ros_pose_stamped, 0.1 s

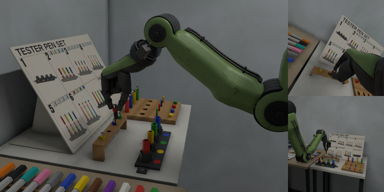R 541 -195 978, 4 -1 -100, 99 -13 4, 2, tips 15 35 124, 17 60 126, 7 45 63, -10 42 56. Camera 269 366 1208, 31 -90 -31, -94 -34 3
pose: {position: {x: 0.5407, y: -0.1946, z: 0.9779}, orientation: {x: 0.751, y: 0.660, z: 0.014, w: 0.017}}
gripper: {position: 0.0018}
thumb: {thumb_x: 0.0152, thumb_y: 0.0354, thumb_z: 0.1240}
index: {index_x: 0.0165, index_y: 0.0598, index_z: 0.1258}
middle: {middle_x: 0.0066, middle_y: 0.0445, middle_z: 0.0629}
ring: {ring_x: -0.0099, ring_y: 0.0421, ring_z: 0.0563}

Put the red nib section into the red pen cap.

pose: {position: {x: 0.4917, y: -0.1789, z: 0.9881}, orientation: {x: 0.735, y: 0.678, z: 0.011, w: 0.015}}
gripper: {position: 0.0003}
thumb: {thumb_x: 0.0159, thumb_y: 0.0433, thumb_z: 0.1220}
index: {index_x: 0.0171, index_y: 0.0514, index_z: 0.1228}
middle: {middle_x: 0.0066, middle_y: 0.0445, middle_z: 0.0633}
ring: {ring_x: -0.0099, ring_y: 0.0413, ring_z: 0.0568}
